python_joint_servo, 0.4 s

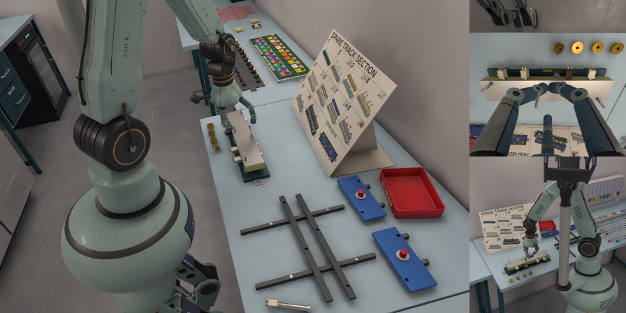R joints -41 15 131 -6 30 -14, 265 235 104, 0 1 -100, 49 87 1, 43, tips 0 -8 146, 8 5 147, -61 36 146. Torso joints 308. Base. Camera 179 -620 677, 7 77 -63, 97 -20 -13
arm.servo_j([-0.709, 0.264, 2.290, -0.112, 0.515, -0.250])
arm.gripper.move(0.043)
arm.move_thumb(0.000, -0.008, 0.146)
arm.move_index(0.008, 0.005, 0.147)
arm.move_middle(-0.061, 0.036, 0.146)
torso.move(0.308)
base.move(0.000, 0.000, 0.000)

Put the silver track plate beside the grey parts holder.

arm.servo_j([-0.708, 0.355, 2.304, -0.141, 0.417, -0.219])
arm.gripper.move(0.042)
arm.move_index(0.008, 0.004, 0.147)
